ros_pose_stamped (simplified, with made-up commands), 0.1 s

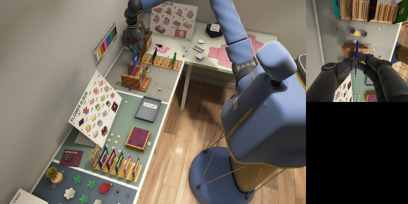R 704 -549 238, -5 8 -100, -94 33 7, 0, tips 0 -9 176, 15 10 177, -15 9 178. Base. Camera 626 655 1204, -2 -62 -78, -100 3 1
pose: {position: {x: 0.7038, y: -0.5488, z: 0.2380}, orientation: {x: -0.578, y: 0.815, z: 0.046, w: 0.003}}
gripper: {position: 0.0000}
thumb: {thumb_x: 0.0000, thumb_y: -0.0095, thumb_z: 0.1760}
index: {index_x: 0.0152, index_y: 0.0095, index_z: 0.1774}
middle: {middle_x: -0.0152, middle_y: 0.0091, middle_z: 0.1778}
base: {forward: 0.0000, left: 0.0000, turn_left: 0.000}

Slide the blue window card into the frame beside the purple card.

pose: {position: {x: 0.7303, y: -0.5191, z: 0.2353}, orientation: {x: -0.578, y: 0.815, z: 0.045, w: 0.011}}
thumb: {thumb_x: 0.0000, thumb_y: 0.0060, thumb_z: 0.1681}
index: {index_x: 0.0152, index_y: -0.0017, index_z: 0.1723}
middle: {middle_x: -0.0152, middle_y: -0.0047, middle_z: 0.1719}
